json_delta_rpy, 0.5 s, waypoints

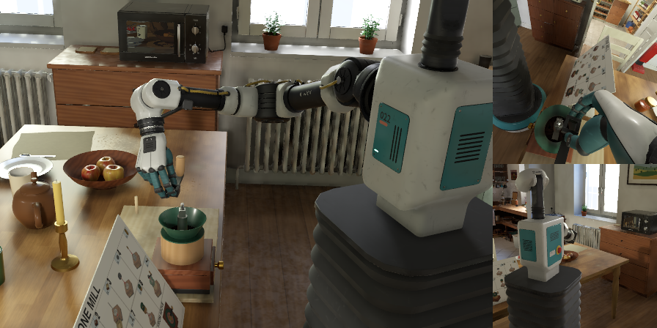R 346 -449 275, -36 3 -93, 51 85 -16, 27, tips 14 26 124, 24 67 125, 6 69 125, -10 42 56, -22 42 51. Base. Camera 690 736 902, -38 -83 -41, -92 40 4

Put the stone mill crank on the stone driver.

{"arm": {"position": {"x": -20.0, "y": 17.6, "z": -29.3}, "rotation": {"roll": -0.1, "pitch": 0.3, "yaw": 12.0}, "grip": 0.13, "thumb": {"thumb_x": 4.4, "thumb_y": 20.5, "thumb_z": -6.0}, "index": {"index_x": -1.6, "index_y": -12.6, "index_z": -3.8}, "middle": {"middle_x": -0.6, "middle_y": -7.2, "middle_z": -2.1}, "ring": {"ring_x": 0.7, "ring_y": -0.7, "ring_z": 0.9}, "little": {"little_x": 0.7, "little_y": -0.8, "little_z": 0.4}}, "base": {"forward": 0.3, "left": 0.2, "turn_left": 0.0}}
